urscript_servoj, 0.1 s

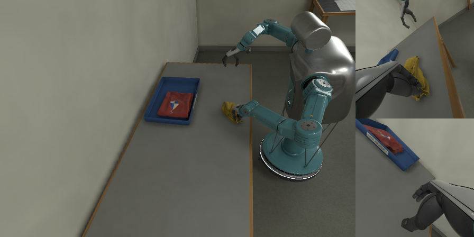R joints 105 59 -82 125 60 -81 67, 540 -224 97, 0 1 -100, 100 1 0, 61, tips 15 9 124, 21 85 125, 4 84 125. L joints 121 77 -117 125 95 -40 -14, 464 245 23, 2 -4 -100, -55 83 -5, 0, tips 15 -41 126, 22 -54 127, 3 -51 125. Torso joints 161. Base. Camera 509 1142 962, 25 -65 -72, -97 -23 -12
servoj([1.8387, 1.0230, -1.4369, 2.1756, 1.0535, -1.4059, 1.1687]) # right
rq_move(94) # right
set_thumb([0.015, 0.009, 0.124]) # right
set_index([0.021, 0.085, 0.125]) # right
set_middle([0.004, 0.084, 0.125]) # right
servoj([2.1204, 1.3502, -2.0393, 2.1828, 1.6648, -0.6937, -0.2427]) # left
rq_move(255) # left
set_thumb([0.015, -0.041, 0.126]) # left
set_index([0.022, -0.054, 0.127]) # left
set_middle([0.003, -0.051, 0.125]) # left
set_torso([0.161])
set_base([0.000, 0.000, 0.0000])

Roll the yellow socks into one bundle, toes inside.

servoj([1.8381, 1.0230, -1.4373, 2.1747, 1.0532, -1.4049, 1.1681]) # right
servoj([2.1605, 1.3021, -2.0091, 2.1760, 1.6758, -0.7847, -0.1882]) # left
set_thumb([0.019, -0.080, 0.106]) # left
set_index([0.018, -0.026, 0.113]) # left
set_middle([0.005, -0.039, 0.119]) # left
